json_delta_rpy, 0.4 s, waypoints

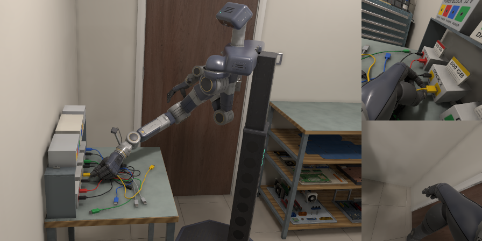R 390 -279 133, 0 0 -100, 100 0 0, 96, tips 15 -12 123, 21 106 124, 4 106 125, -13 107 122, -28 104 102. L 492 550 35, 71 45 -54, 53 -85 0, 0, tips 14 -40 123, 16 -55 125, 6 -44 68, -9 -41 61, -21 -41 55. Base. Camera -224 1760 834, 26 -90 -36, -95 -30 8

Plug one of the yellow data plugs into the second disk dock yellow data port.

{"right": {"position": {"x": -0.1, "y": 0.0, "z": 0.0}}, "left": {"position": {"x": 6.4, "y": 0.2, "z": 0.8}, "rotation": {"roll": 0.0, "pitch": -0.1, "yaw": 0.0}, "thumb": {"thumb_x": 2.4, "thumb_y": -12.7, "thumb_z": -4.5}, "index": {"index_x": 2.2, "index_y": 14.0, "index_z": -5.7}, "middle": {"middle_x": 0.0, "middle_y": 0.0, "middle_z": -2.7}, "ring": {"ring_x": -0.6, "ring_y": -1.5, "ring_z": -2.9}, "little": {"little_x": 0.0, "little_y": 0.0, "little_z": -1.1}}, "base": {"forward": 0.2, "left": 0.1, "turn_left": 0.0}}
